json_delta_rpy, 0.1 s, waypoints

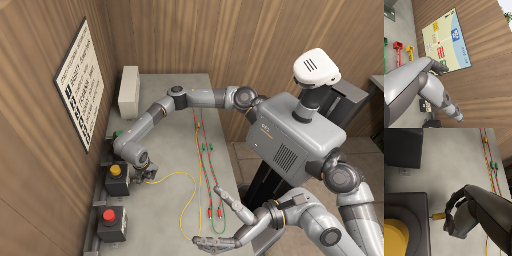R 563 -269 46, 38 17 -91, -86 -30 -42, 0, tips 16 38 108, 24 52 109, 6 45 64, -14 43 56. L 547 96 414, 53 -85 8, -80 -46 39, 96, tips 17 13 122, 29 -106 123, 6 -107 125, -18 -107 121. Base. Camera 727 226 931, -43 -52 -73, -81 58 6

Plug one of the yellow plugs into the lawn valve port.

{"right": {"position": {"x": 2.4, "y": -1.8, "z": -0.4}, "rotation": {"roll": -0.1, "pitch": -0.2, "yaw": 0.0}, "thumb": {"thumb_x": 3.4, "thumb_y": 10.4, "thumb_z": -5.0}, "index": {"index_x": -1.0, "index_y": -8.8, "index_z": -6.4}, "middle": {"middle_x": 0.0, "middle_y": 0.1, "middle_z": 0.0}, "ring": {"ring_x": 0.1, "ring_y": -0.3, "ring_z": 0.2}}, "left": {"position": {"x": -0.3, "y": 0.1, "z": 0.4}}, "base": {"forward": -0.2, "left": 0.0, "turn_left": 0.0}}
